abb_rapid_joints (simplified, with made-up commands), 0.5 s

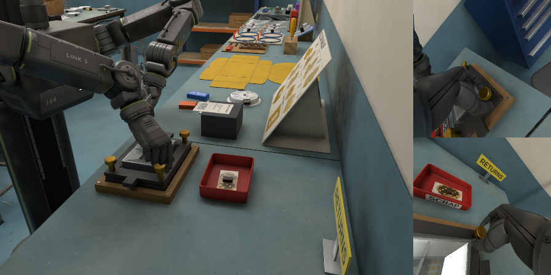R joints 124 28 -129 112 71 -62 101, 539 -117 76, -1 0 -100, 97 -24 -1, 19, tips 13 18 104, 12 62 105, 6 37 56, -8 35 48, -18 34 44. L joints 118 37 -119 124 113 -34 -16, 383 19 74, 0 1 -100, -4 100 1, 20, tips 13 -17 104, 12 -63 106, 6 -37 56, -8 -35 48, -19 -35 44. Torso joints 560. Base. Camera 929 -600 473, -43 77 -47, 87 49 -1
T_ROB_R: MoveAbsJ [124.3,28.4,-129.3,111.6,71.2,-62.1,101.0], v10, fine, tool0;
T_ROB_R: g_MoveTo 19.1;
T_ROB_R: Set_thumb [13.3,18.0,104.0];
T_ROB_R: Set_index [12.1,62.2,104.8];
T_ROB_R: Set_middle [5.7,37.1,55.6];
T_ROB_R: Set_ring [-8.1,34.7,48.4];
T_ROB_R: Set_little [-18.5,33.8,44.0];
T_ROB_L: MoveAbsJ [118.2,37.4,-118.9,123.8,112.8,-33.8,-15.8], v10, fine, tool0;
T_ROB_L: g_MoveTo 19.9;
T_ROB_L: Set_thumb [13.3,-17.3,104.3];
T_ROB_L: Set_index [12.4,-62.8,105.5];
T_ROB_L: Set_middle [5.6,-36.6,55.7];
T_ROB_L: Set_ring [-8.1,-35.3,48.0];
T_ROB_L: Set_little [-18.5,-34.5,44.2];
Set_torso [559.9];
Set_base [0.0,0.0,0.0];

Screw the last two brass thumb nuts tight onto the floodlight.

T_ROB_R: MoveAbsJ [117.2,43.7,-122.7,107.7,87.5,-38.1,28.9], v150, fine, tool0;
T_ROB_R: g_MoveTo 20.8;
T_ROB_R: Set_thumb [12.3,16.0,104.0];
T_ROB_R: Set_index [12.1,63.2,104.6];
T_ROB_R: Set_middle [4.7,37.0,61.9];
T_ROB_R: Set_ring [-8.1,33.7,54.5];
T_ROB_R: Set_little [-17.0,32.2,47.7];
T_ROB_L: MoveAbsJ [124.4,30.7,-120.1,137.7,61.2,-50.1,84.2], v150, fine, tool0;
T_ROB_L: g_MoveTo 21.1;
T_ROB_L: Set_thumb [12.3,-15.9,104.4];
T_ROB_L: Set_index [12.4,-62.8,104.5];
T_ROB_L: Set_middle [5.6,-36.9,61.7];
T_ROB_L: Set_ring [-8.0,-33.7,55.0];
T_ROB_L: Set_little [-18.4,-33.5,48.3];
